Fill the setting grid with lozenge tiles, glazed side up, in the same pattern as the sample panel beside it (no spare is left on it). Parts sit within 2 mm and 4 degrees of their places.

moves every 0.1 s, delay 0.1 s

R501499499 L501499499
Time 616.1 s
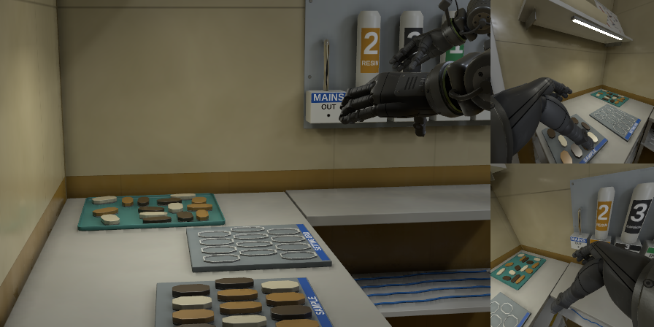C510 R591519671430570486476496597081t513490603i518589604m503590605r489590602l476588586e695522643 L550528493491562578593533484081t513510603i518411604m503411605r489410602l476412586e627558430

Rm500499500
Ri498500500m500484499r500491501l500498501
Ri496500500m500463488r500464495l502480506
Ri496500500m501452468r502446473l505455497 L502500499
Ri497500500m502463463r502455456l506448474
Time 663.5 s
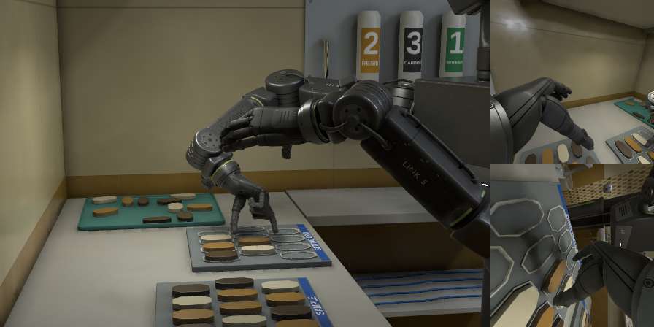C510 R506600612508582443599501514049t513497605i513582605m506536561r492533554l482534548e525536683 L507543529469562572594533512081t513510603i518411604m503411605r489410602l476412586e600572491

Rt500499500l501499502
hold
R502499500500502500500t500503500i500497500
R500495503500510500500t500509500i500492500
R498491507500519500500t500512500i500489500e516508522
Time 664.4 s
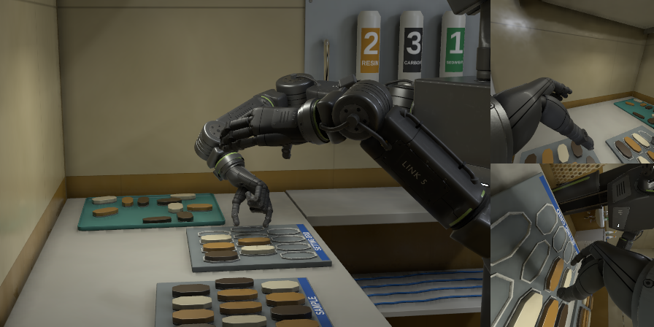C510 R503596617483583446596501471025t513513605i513564605m506536561r492534555l482533549e535540694 L507542529469562572594533512081t513510603i518411604m503411605r489410602l476412586e600572491

R490494519500541500500t500502500
R489495520500540500500r500500501l500500501
R487495521500540500500t500499500
R486496522500540500500
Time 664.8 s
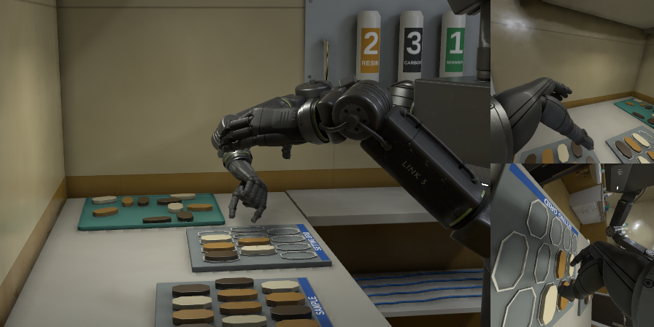C510 R498595623464583457578501437027t513512605i513567606m506536563r492534556l482533550e547544704 L507543529469562572594533512081t513510603i518411604m503411605r489410602l476412586e600572491

R485497523500540500500e534515517
R484498524500539500500
R483498524499539500500
R483499525499538500500
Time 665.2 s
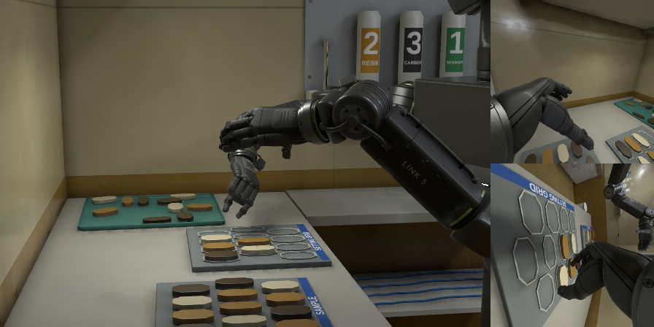C510 R492595632449583479539501408027t513512605i513567606m506536563r492534556l482533550e557548709 L507543529469562572594533512081t513510603i518411604m503411605r489410602l476412586e600572491

R482499525500538500500
R481500526500537500500
R481500525500537500500
R480501526499536500500
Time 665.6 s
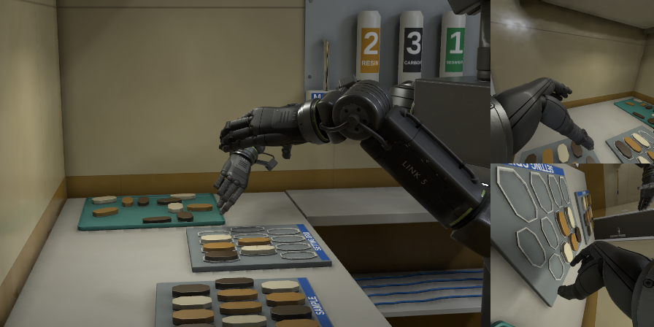C510 R486595640445584498505501400027t513512605i513567606m506536563r492534556l482533550e562549712 L507543529469562572594533512081t513510603i518411604m503411605r489410602l476412586e600572491

R480501526499536500500e503501501
R480502526500535500500e498502499
R480502526500535500500e495503498
R479503525500535500500e490503496
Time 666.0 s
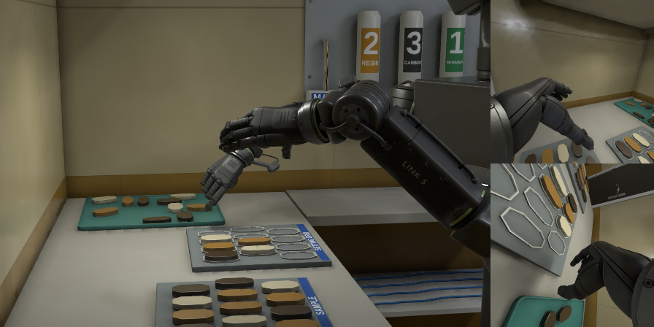C510 R479596648449584518467500406027t513512605i513567606m506536563r492534556l482533550e563549712 L507543529469562572594533512081t513510603i518411604m503411605r489410602l476412586e600572491

R480504524500534500500
R480504524500534500500
R481504523500533500500
R482504522500533500500
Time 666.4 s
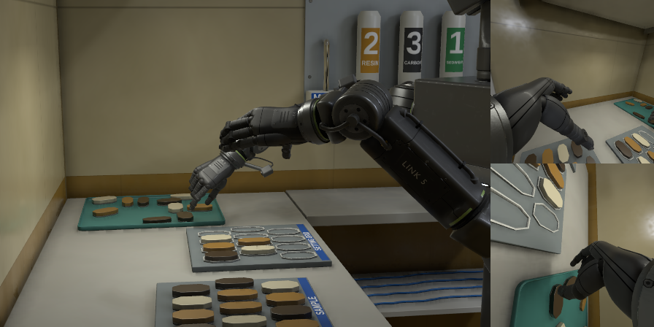C510 R472598658461585536432500427027t513512605i513567606m506536563r492534556l482533550e559549710 L507543529469562572594533512081t513510603i518411604m503411605r489410602l476412586e600572491

R483505521500533500500
R484506520500533500500
R485508518500532500500
R486509517501531500500
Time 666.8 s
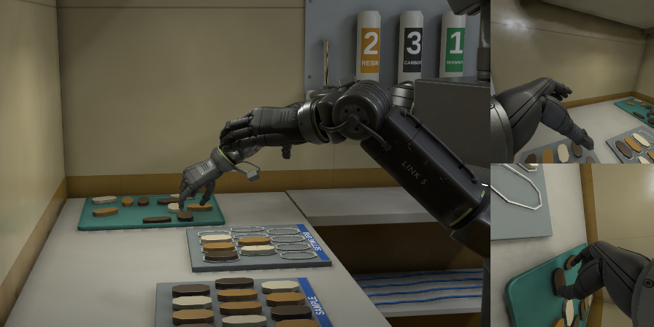C510 R468600663474585546413500451027t513512605i513567606m506536563r492534556l482533550e552547707 L507543529469562572594533512081t513510603i518411604m503411605r489410602l476412586e600572491

R488510514501528500500
R490512512501524500500
R494509508500516501500
hold
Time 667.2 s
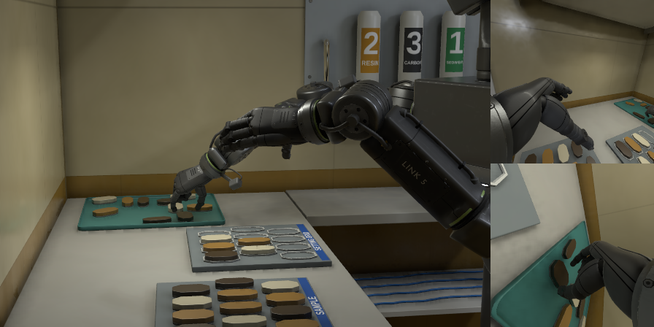C510 R464604668488585552403500477027t513512605i513567606m506536563r492534556l482533550e544544702 L507543528469562572594533512081t513510603i518411604m503411605r489410602l476412586e600572491

hold
hold
hold
hold
R501506499t500505500i500495500
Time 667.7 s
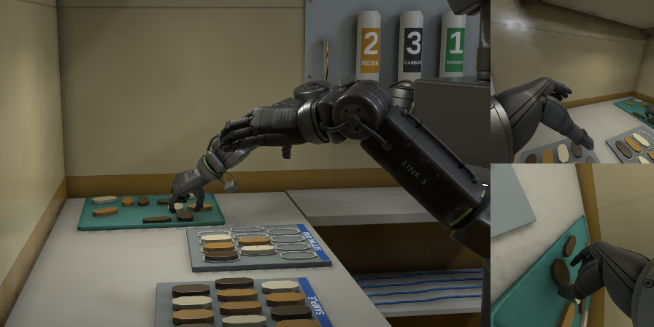C510 R464604668488585552402500479027t513512605i513567606m506536563r492534556l482533550e543544702 L507543529469562572594533512081t513510603i518411604m503411605r489410602l476412586e600572491

R500512500
R500512500t500505500i500495500
R500506500500499500500t500505500i500494500
Rt500502499i500497499
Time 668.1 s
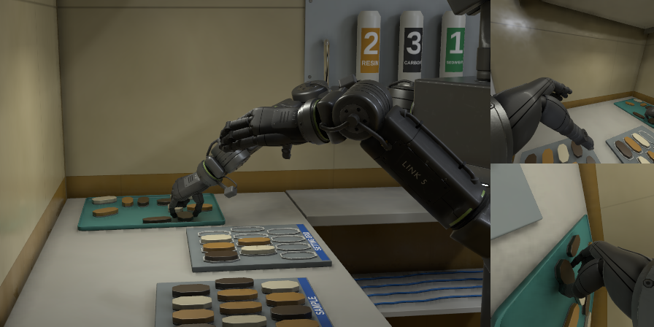C510 R464608668488585552402500479022t513516605i513563606m506536563r492534556l482533550e542544701 L507543529469562572594533512081t513510603i518411604m503411605r489410602l476412586e600572491

R501497500t501507499i501493499m500500498r500500498l500500498
R502489500t501511498i501489498m500500497
R502479499500499500500r500500497l501500498
R505473494500493500500t501512498i501489498m500500497l501500498
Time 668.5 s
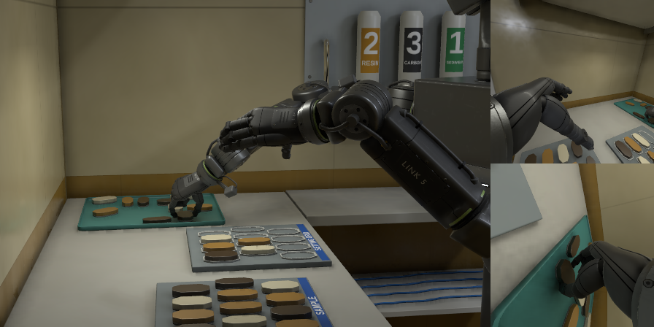C510 R464605668488585552402500478020t513516605i513561605m506536560r492534554l482533549e543544702 L507543529469562572594533512081t513510603i518411604m503411605r489410602l476412586e600572491

R509473487500484500500m500500497r500500498
R513478481500475500500r500500498l500500498
R516483476500469500500m500500497r500500498l500500498
R519488471500466500500
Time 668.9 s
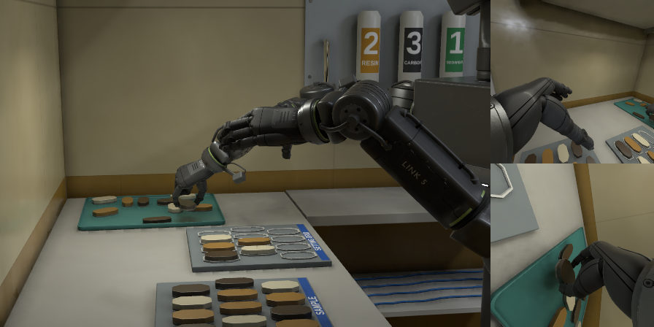C510 R467598662475585547412500453020t513516605i513561606m506536557r492534551l482533546e549545705 L507543529469562572594533512081t513510603i518411604m503411605r489410602l476412586e600572491

R520491468500464500500m500500497r500500498l500500498
R522494465500463501500
R523496463500463500500
R523499462499463500500m500501498r499501498l500501499
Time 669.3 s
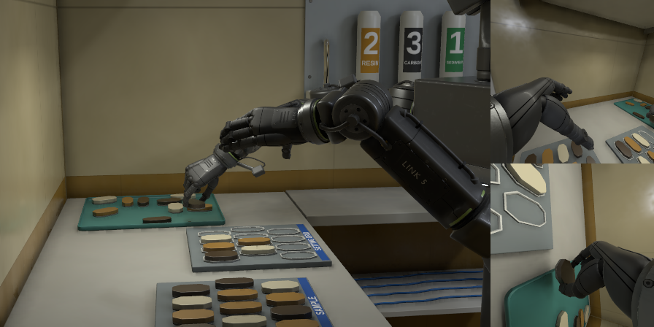C510 R472596652461585536433501426020t513516605i513561606m506536554r492534550l482533545e555546708 L507543529469562572594533512081t513510603i518411604m503411605r489410602l476412586e600572491

R523501462499463500500
R522503463499463500500e503502501
R521504464499463500500
R520507467499463500500r500501499l500501499
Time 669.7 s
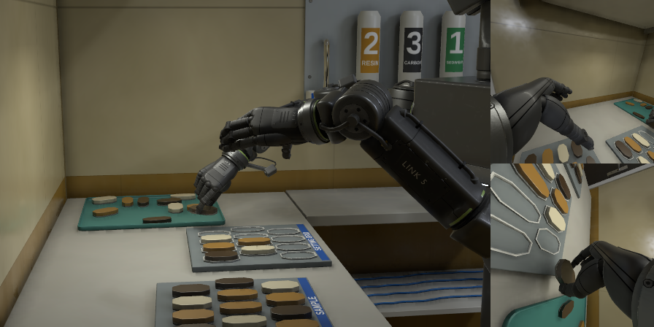C510 R480597639449585515472501404021t513516605i513561606m506537553r491535548l482534544e556547709 L507543529469562572594533512081t513510603i518411604m503411605r489410602l476412586e600572491

R518510470499463500500
R515514474499466500500
R512517479499471500500
R508514486499480500500
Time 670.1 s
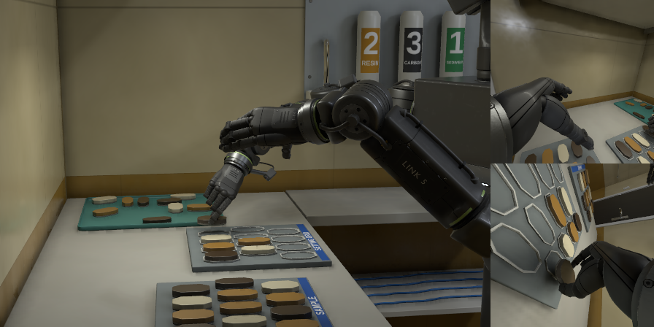C510 R484601631447585498504500400021t513516605i513561606m506537553r491536547l482535543e553546708 L507543529469562572594533512081t513510603i518411604m503411605r489410602l476412586e600572491

hold
hold
hold
hold
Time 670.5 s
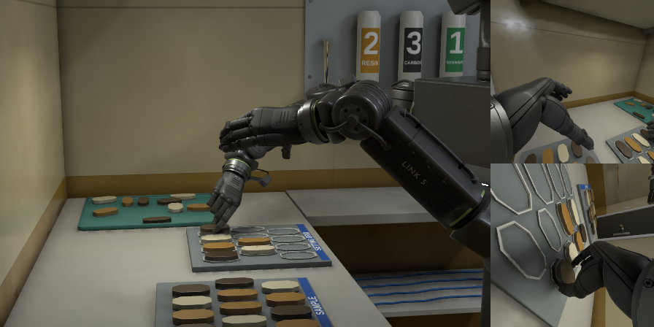C510 R485604629448585492514500401021t513516605i513561606m506537553r491536547l482535543e552546707 L507543529469562572594533512081t513510603i518411604m503411605r489410602l476412586e600572491

hold
R501503500t500509498i501492498
R501506500t500503500i500497500
R501506500t500499500i500501500
Rt500498500i500501500
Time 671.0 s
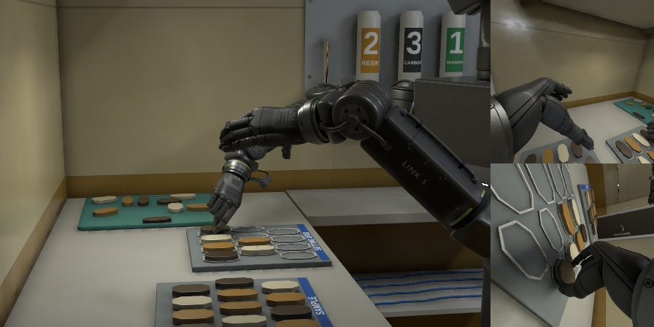C510 R485605629448585492514500401021t513516605i513562606m506537553r491536547l482535543e551545707 L507543529469562572594533512081t513510603i518411604m503411605r489410602l476412586e600572491

Rt500498500i500502500
R501499500t500498500i500502500
R501498500t500496500i500504500
R501496500t500497500m500499503r500499502l500499502
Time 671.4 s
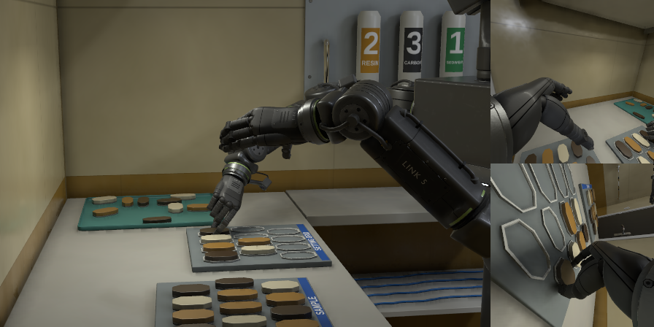C510 R484605629448585492514500401026t513513605i513565606m506537553r491536547l482535543e551545707 L507543529469562572594533512081t513510603i518411604m503411605r489410602l476412586e600572491

R501488500m500499506r500499503l500498504
R501481499m500498506l500499503
R501482499m500500505r500499505
Rm500501504l501500501
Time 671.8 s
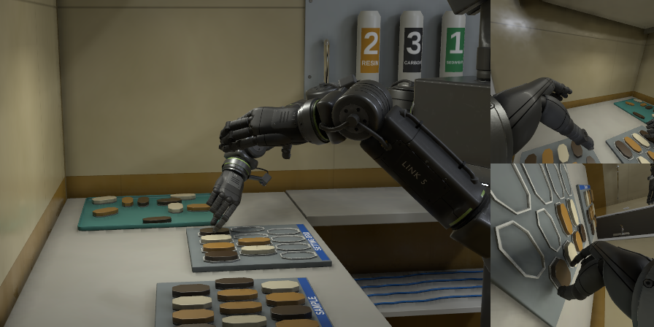C510 R484601629448585492514500401028t513511605i513567606m506536559r492534551l482533546e552545707 L507543529469562572594533512081t513510603i518411604m503411605r489410602l476412586e600572491

Rr500500504
Rr500500502l500500501
Rm499500501l500500501
Rr500500501l500500501
R501498501500501500500t500503500i500497500l500500503
R495493508500506501500t500504500i500496500
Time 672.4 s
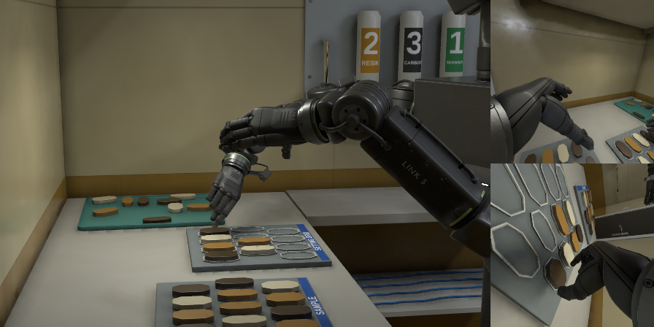C510 R484600629448585492514500401029t513511605i513567606m505537562r492534555l482533548e552545707 L507543529469562572594533512081t513510603i518411604m503411605r489410602l476412586e600572491

R488487516500513502500t500509499i500491499m500500498r500500498l501500500
R480486526500520503500t500501500i500498500m500500501r500500501l501500501
R474487533501525503500t500499500i500501500r500500501
R468490540501528503500t500498500r500500501
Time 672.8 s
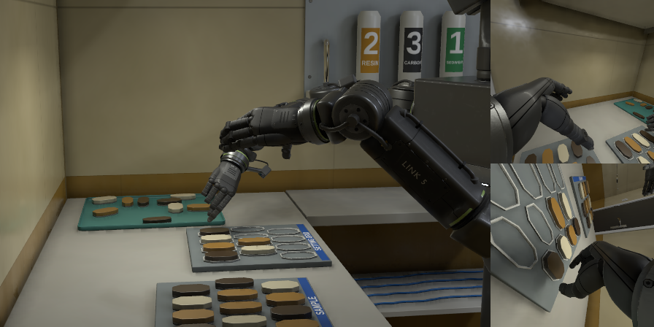C510 R480597635446584500500500400020t513516604i513562605m505536561r492534555l482533550e555545708 L507543529469562572594533512081t513510603i518411604m503411605r489410602l476412586e600572491

R463492545501529504500t500499500e504504501
R459495550501530504500
R457497554501530504500
R454499557502530504500
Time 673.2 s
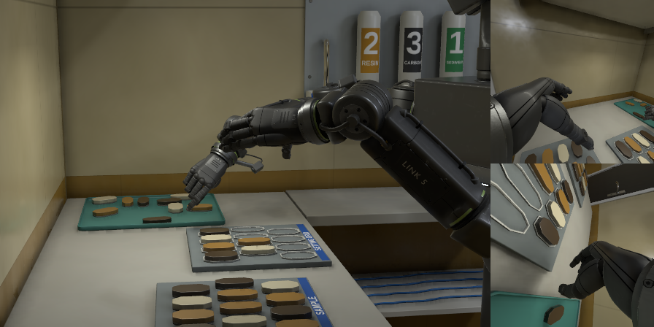C510 R466595651447582520465500406023t513515604i513564605m505537563r492534556l482533550e555546709 L507543529469562572594533512081t513510603i518411604m503411605r489410602l476412586e600572491

R453500559503530504500
R451502560503530504500
R451503561503530503500
R451504560503530503500
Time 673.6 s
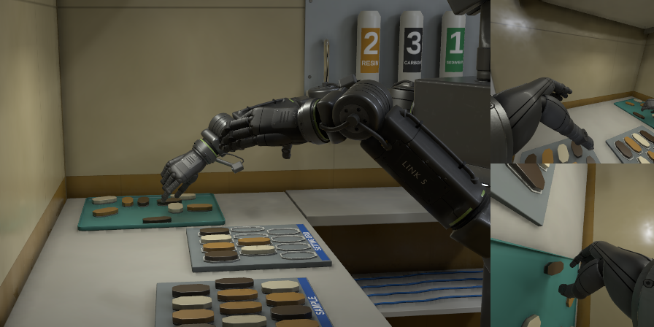C510 R453596668452580536440500420023t513515604i513564605m505537563r492534556l482533550e550545706 L507543529468562572594533512081t513510603i518411604m503411605r489410602l476412586e600572491

R452505559503531503500
R454506556504531503500
R456507553504530503500
R459508548505530503500e455497460
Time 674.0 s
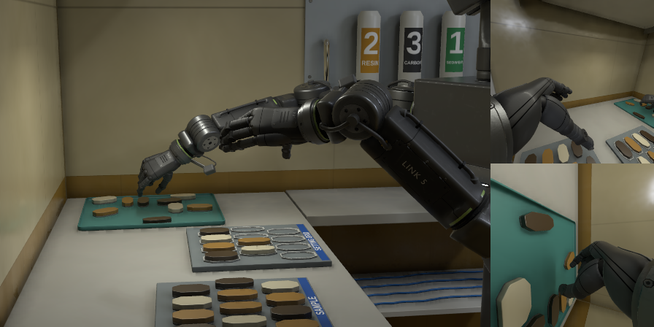C510 R437598687465578551418500443023t513515604i513564605m505537563r492534556l482533550e539543698 L507543529468562572594533512081t513510603i518411604m503411605r489410602l476412586e600572491

R463510544505529502500e453500453
R468513537505527502500
R473514531504524502500
R482510520503516502500
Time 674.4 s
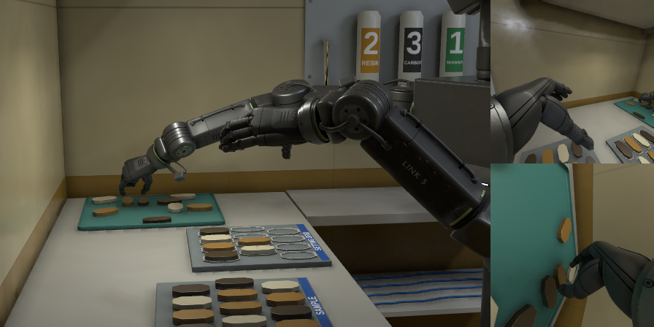C510 R425603702484575564403501474023t513515604i513564605m505537563r492534556l482533550e525544683 L507543528468562572594533512081t513510603i518411604m503411605r489410602l476412586e600572491

R491506510
hold
hold
hold
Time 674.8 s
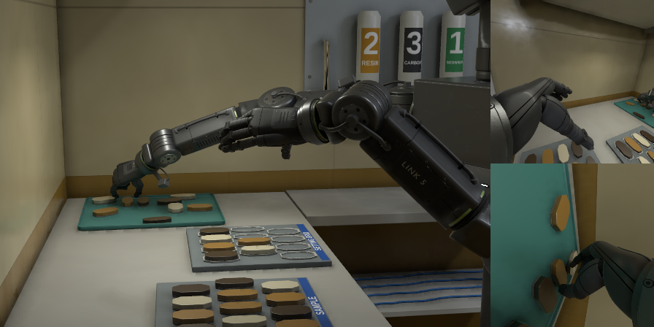C510 R422605705488574566402500481023t513515604i513564605m505537563r492534556l482533550e521547677 L507542529469562572594533512081t513510603i518411604m503411605r489410602l476412586e600572491

hold
hold
R502498499500501500500
R503502499t500505500i500495500
R503509499
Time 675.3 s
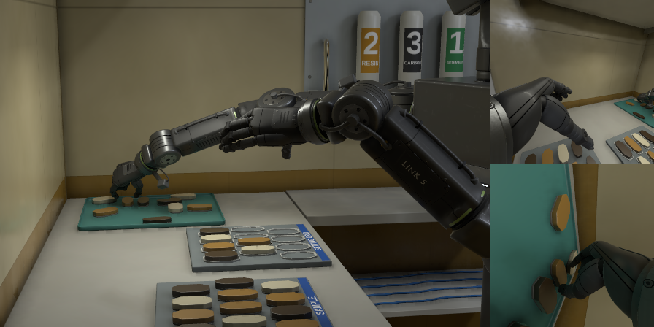C510 R422605705488574566402500482022t513515604i513564605m505537563r492534556l482533550e521547677 L507543529469562572594533512081t513510603i518411604m503411605r489410602l476412586e600572491

R503511499t500505500i500495500
Rt500504500i500495500
Rt500499500i500495500
R502499499t501501500i500498500
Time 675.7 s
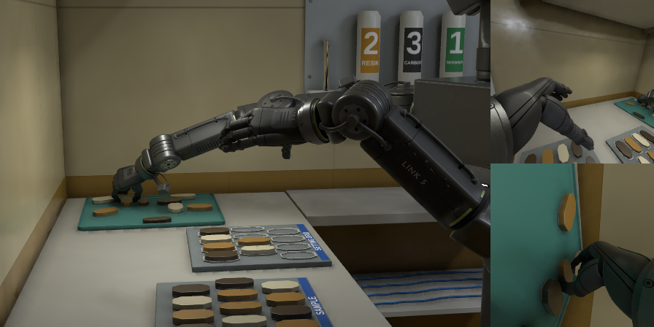C510 R422608705488574566402500482016t512519605i513559606m505537563r492534556l482533550e521549676 L507543529469562572594533512081t513510603i518411604m503411605r489410602l476412586e600572491

R502493499t501506499i500494498m500500498r500500499l500500499
R502483499t501511497i501490497m500500497r500500497l500500498
R506476496500497500500
R513474490498492500500t500511498i501490498m500500497l501500498
